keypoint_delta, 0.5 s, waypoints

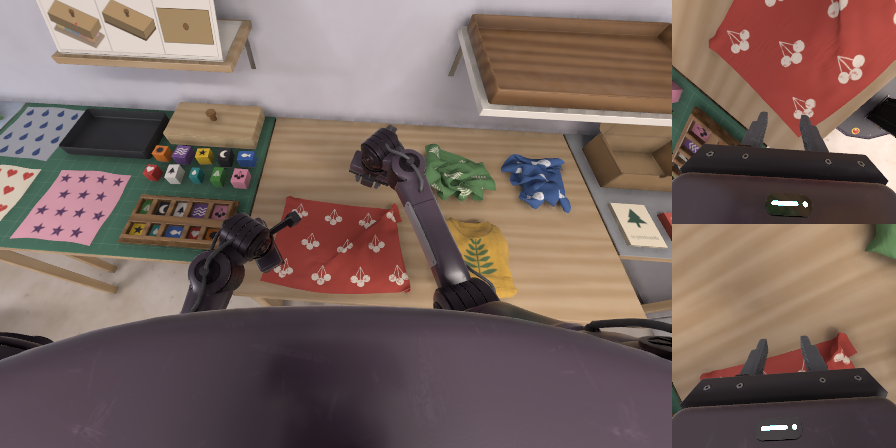R 97 615 469, 0 95 31, 93 12 -35, 47. L -157 616 248, 1 97 26, 48 22 -85, 46. Base. Head 0 62. Camera 1512, 0 88 47, 100 -1 0

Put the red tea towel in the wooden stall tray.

R504500500501501500501501500 L506499500498501500498500500 B508405640
